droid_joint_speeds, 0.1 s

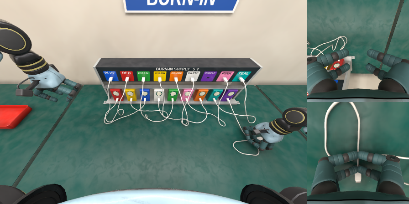R joints 113 110 -124 110 85 -82 -5, 310 -486 -4, -2 11 -99, 99 13 0, 0, tips 19 -4 110, 19 6 110, -19 5 109, -19 -6 109. L joints 135 76 -117 113 106 -102 -54, 400 345 211, 0 0 -100, -1 100 0, 34, tips 19 25 110, 19 -25 109, -19 -25 109, -19 25 110. Torso joints 622. Base. Head 0 50. Camera 129 0 518, 64 0 -77, 0 -100 0

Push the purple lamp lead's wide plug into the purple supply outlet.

[0.02, 0.04, 0.17, -0.01, 0.04, -0.18, -0.05, 1.00, 0.000, 0.011, 0.000, 0.000, -0.011, -0.011, 0.000, -0.010, -0.010, 0.000, 0.010, -0.010, 0.00, 0.01, 0.00, 0.00, 0.00, 0.00, 0.00, 0.70, 0.000, 0.000, 0.000, 0.000, 0.000, 0.000, 0.000, 0.000, 0.000, 0.000, 0.000, 0.000, 0.000, 0.000, 0.000, 0.00, 0.00, 0.00]
